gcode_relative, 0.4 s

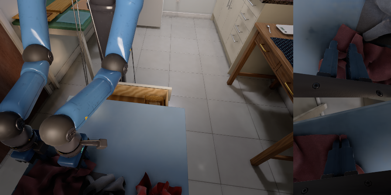R 646 -41 132, 0 0 -100, -100 3 0, 2. L 651 116 159, 0 0 -100, 100 1 0, 19. Base. Camera 812 340 727, -65 -5 -76, -12 99 3

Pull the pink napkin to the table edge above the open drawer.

T1 G91 G1 X0.0 Y0.0 Z0.0 A0.0 B0.0 C0.0 S3.1
T2 G91 G1 X-0.5 Y4.0 Z-2.7 A0.0 B-0.8 C0.0 S13.0
